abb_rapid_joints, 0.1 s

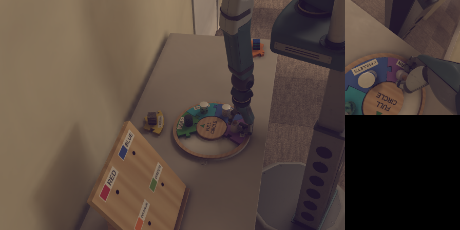R joints -67 66 123 -10 -123, 218 281 931, 60 12 -79, -78 -12 -61, 18, tips 15 39 122, 23 71 95, 4 74 100. Torso joints 935. Base. Camera -274 1238 2039, 45 -56 -70, -83 -55 -9
MoveAbsJ [-67.0,66.1,122.6,-10.1,-122.5], vmax, fine, tool0;
g_MoveTo 18.0;
Set_thumb [15.5,39.3,121.9];
Set_index [22.9,70.5,94.8];
Set_middle [4.3,74.2,99.6];
Set_torso [935.5];
Set_base [0.0,0.0,0.0];

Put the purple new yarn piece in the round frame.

g_MoveTo 26.2;
Set_thumb [20.5,28.3,123.0];
Set_index [22.7,69.4,95.1];
Set_middle [4.3,73.2,99.6];
Set_base [-0.1,0.0,0.0];
